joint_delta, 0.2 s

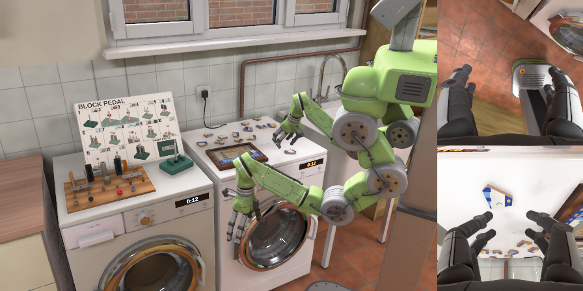R joints 10 -38 80 77 131 120 66, 480 -305 904, 34 -20 -92, 50 87 -1, 56, tips 19 -37 146, 18 36 147, -18 36 146, -18 -36 146. L joints 11 -37 65 84 58 -145 136, 380 257 811, 0 0 -100, 0 -100 0, 126, tips 18 74 147, 18 -74 147, -18 -74 147, -18 74 147. Torso joints 666. Base. Camera -82 1109 1603, 50 -75 -43, -83 -55 -1

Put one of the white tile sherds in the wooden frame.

R531473489531524482485501i500500500m500500500r500500500 L500501499500499500500500 B500500500
